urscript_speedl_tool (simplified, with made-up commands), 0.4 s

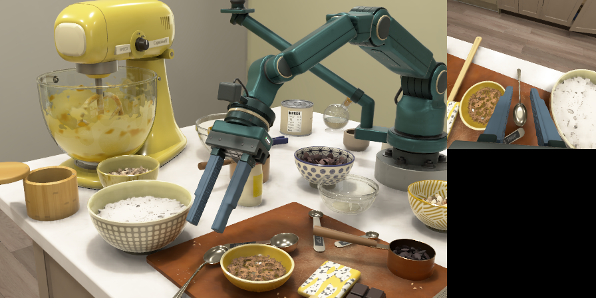R -21 300 611, -37 74 -56, -83 0 56, 30. Camera 1141, 0 31 95, 100 0 0

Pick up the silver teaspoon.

speedl(in_tool([0.004, 0.000, 0.049, -0.01, 0.03, 0.00]), a=5)
rq_move(185)
